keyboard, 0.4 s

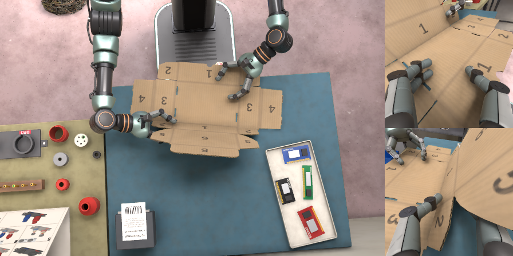R -67 1250 194, 88 47 -1, 8 -16 -98, 23, tips 0 -21 145, 12 17 146, -12 21 147. L 115 1280 341, -70 49 -53, -55 11 83, 63, tips 0 41 145, 12 -40 147, -12 -39 146. Base. Camera 2161, 0 99 15, 100 0 0

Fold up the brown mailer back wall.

R> d4 w15 k13 q8 l1 x2 index 0 2 1 L> z6 middle 0 -1 0
